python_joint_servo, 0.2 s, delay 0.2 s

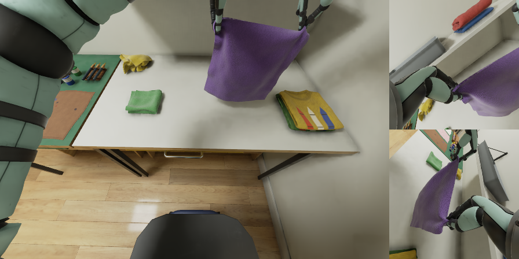R joints 99 65 -36 72 130 -118 11, 627 -280 1087, 9 -20 -98, 55 83 -12, 0, tips 12 35 104, 19 40 105, 4 31 101. L joints 118 31 -57 75 95 -106 104, 628 -62 1086, 10 -20 -98, -99 0 -10, 0, tips 11 -30 105, 18 -41 105, 3 -39 105. Torso joints 134. Base. Head 0 41. Camera 220 -1 1224, 54 0 -84, 0 -100 0
right.servo_j([1.727, 1.132, -0.625, 1.255, 2.273, -2.063, 0.190])
right.gripper.move(0.000)
right.move_thumb(0.012, 0.035, 0.104)
right.move_index(0.019, 0.040, 0.105)
right.move_middle(0.004, 0.031, 0.101)
left.servo_j([2.052, 0.535, -0.989, 1.309, 1.657, -1.846, 1.817])
left.gripper.move(0.000)
left.move_thumb(0.011, -0.030, 0.105)
left.move_index(0.018, -0.041, 0.105)
left.move_middle(0.003, -0.039, 0.105)
torso.move(0.134)
base.move(0.000, 0.000, 0.000)
head.move(0.001, 0.722)

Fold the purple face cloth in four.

right.servo_j([1.725, 1.116, -0.624, 1.231, 2.256, -2.058, 0.169])
right.move_thumb(0.019, 0.073, 0.077)
right.move_index(0.013, 0.012, 0.086)
right.move_middle(0.005, 0.024, 0.097)
left.servo_j([2.043, 0.527, -0.989, 1.290, 1.638, -1.829, 1.797])
left.move_thumb(0.016, -0.061, 0.091)
left.move_index(0.015, -0.021, 0.094)
left.move_middle(0.004, -0.031, 0.099)
head.move(0.000, 0.722)
